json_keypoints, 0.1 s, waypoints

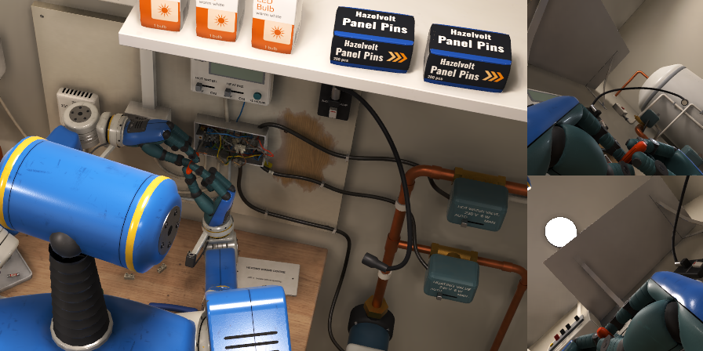R 596 -79 303, 22 68 70, -12 -70 71, 0, tips 15 37 124, 16 56 126, 6 45 63. L 617 -75 312, -7 -81 -58, 10 57 -82, 0, tips 16 -35 124, 16 -54 125, 7 -45 62. Camera -590 -215 1515, 70 0 -71, 6 -100 6
{"right": {"points": [570.2, -160.1, 218.5, 597.4, -72.0, 295.9, 594.9, -86.0, 310.1], "thumb": [15.4, 37.3, 123.7], "index": [16.4, 55.7, 125.7], "middle": [6.3, 44.8, 62.7]}, "left": {"points": [625.8, 22.5, 381.0, 617.9, -69.5, 303.7, 615.9, -80.9, 320.0], "thumb": [16.0, -35.5, 124.0], "index": [16.4, -54.0, 125.1], "middle": [6.8, -44.9, 62.4]}}

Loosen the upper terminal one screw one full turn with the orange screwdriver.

{"right": {"points": [575.7, -162.9, 220.4, 603.8, -73.0, 295.5, 601.4, -86.7, 310.1], "thumb": [20.1, 69.9, 106.7], "index": [23.8, 21.8, 105.7], "middle": [6.3, 44.8, 62.5]}, "left": {"points": [631.8, 22.0, 380.4, 624.2, -70.0, 303.1, 622.2, -81.4, 319.5], "thumb": [18.7, -70.7, 106.2], "index": [23.0, -23.3, 107.0], "middle": [6.8, -43.9, 63.9]}}
